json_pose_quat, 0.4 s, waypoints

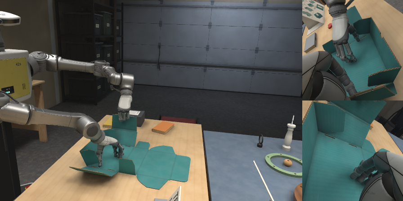R 712 -74 18, 1 2 -100, 43 90 2, 88, tips 10 -2 134, 25 101 136, 6 104 135, -12 105 131. L 693 140 125, -4 13 -99, -28 95 14, 0, tips 17 -34 122, 21 -48 121, 7 -48 67, -11 -47 60. Base. Camera 1142 -935 601, -25 92 -29, 96 27 4
{"right": {"position": [0.712, -0.074, 0.018], "rotation": [0.002, 0.221, 0.975, 0.009], "gripper": 0.088, "thumb": [0.010, -0.002, 0.134], "index": [0.025, 0.101, 0.136], "middle": [0.006, 0.104, 0.135], "ring": [-0.012, 0.105, 0.131]}, "left": {"position": [0.693, 0.140, 0.125], "rotation": [0.011, 0.143, -0.987, -0.070], "gripper": 0.000, "thumb": [0.017, -0.034, 0.122], "index": [0.021, -0.048, 0.121], "middle": [0.007, -0.048, 0.067], "ring": [-0.011, -0.047, 0.060]}, "base": [0.000, 0.000, 0.000]}

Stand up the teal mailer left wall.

{"right": {"position": [0.710, -0.075, 0.006], "rotation": [-0.001, 0.221, 0.975, 0.002], "gripper": 0.086, "thumb": [0.010, 0.000, 0.134], "index": [0.025, 0.102, 0.136], "middle": [0.006, 0.103, 0.135]}, "left": {"position": [0.694, 0.171, 0.117], "rotation": [-0.004, 0.142, -0.989, 0.032], "thumb": [0.017, -0.033, 0.122], "index": [0.021, -0.049, 0.121], "middle": [0.007, -0.048, 0.069]}}
